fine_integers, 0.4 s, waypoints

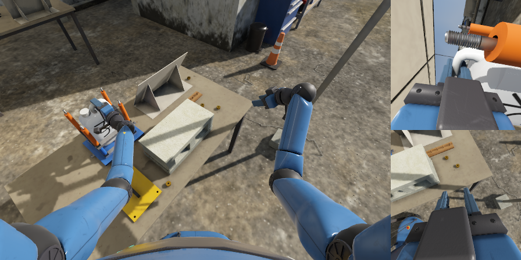R 699 -292 318, 57 37 -74, 61 -79 7, 38. L 711 488 287, 62 78 8, 2 8 -100, 20. Base. Head 0 54. Camera 109 4 910, 58 0 -81, 0 -100 0
69871,-29232,31750,-26197,-9335,-10558,3814,71058,48782,28708,-14183,5248,-5144,1995,0,0,0,9,9481

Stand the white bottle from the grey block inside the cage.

69527,-29475,31934,-26164,-9323,-10616,3814,70876,48584,27058,-13997,5357,-4984,39,-10,-9,-2,6,9478
